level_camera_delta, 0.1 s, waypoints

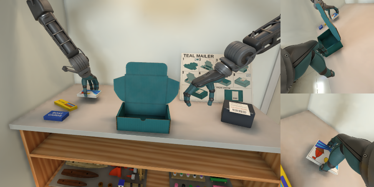R -294 340 880, 0 100 0, 14 0 99, 76, tips 15 1 125, 21 92 126, 4 92 125, -13 92 121. L 241 260 589, 0 100 0, 100 0 -9, 71, tips 15 -4 125, 21 -89 126, 4 -90 126, -13 -90 121. Base. Camera 387, 1 36 93, 100 -2 0

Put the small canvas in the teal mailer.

R512461424500501500485t500517501i500491501m500494500r500497500 L500500500500500499499t500500500r500501501 B500500500
